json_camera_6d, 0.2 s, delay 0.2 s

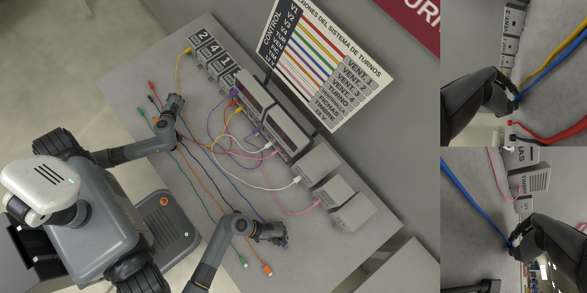R 229 361 1086, 41 76 51, 90 -43 -10, 0, tips 13 38 122, 25 60 124, 6 44 66, -13 41 58. L -213 -199 1263, -40 -34 85, -62 78 2, 0, tips 13 -37 122, 25 -59 124, 6 -44 66, -13 -41 58. Base. Camera 1982, 0 -30 -95
{"right": {"position": [0.229, 0.361, 1.086], "rotation": [-0.140, -0.498, 0.856, 0.900, -0.425, -0.101], "gripper": 0.000, "thumb": [0.013, 0.038, 0.122], "index": [0.025, 0.060, 0.124], "middle": [0.006, 0.044, 0.066], "ring": [-0.013, 0.041, 0.058]}, "left": {"position": [-0.213, -0.199, 1.263], "rotation": [0.674, 0.521, 0.524, -0.621, 0.783, 0.020], "gripper": 0.000, "thumb": [0.013, -0.037, 0.122], "index": [0.025, -0.059, 0.124], "middle": [0.006, -0.044, 0.066], "ring": [-0.013, -0.041, 0.058]}, "base": [0.000, 0.000, 0.000]}

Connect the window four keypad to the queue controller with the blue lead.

{"right": {"position": [0.229, 0.354, 1.063], "rotation": [-0.140, -0.497, 0.856, 0.900, -0.425, -0.100], "gripper": 0.000, "thumb": [0.018, 0.043, 0.121], "index": [0.024, 0.050, 0.121], "middle": [0.006, 0.045, 0.063], "ring": [-0.013, 0.043, 0.056]}, "left": {"position": [-0.213, -0.207, 1.240], "rotation": [0.674, 0.521, 0.524, -0.621, 0.784, 0.019], "gripper": 0.000, "thumb": [0.019, -0.044, 0.120], "index": [0.024, -0.052, 0.121], "middle": [0.006, -0.045, 0.063], "ring": [-0.013, -0.042, 0.056]}, "base": [0.000, 0.000, 0.000]}
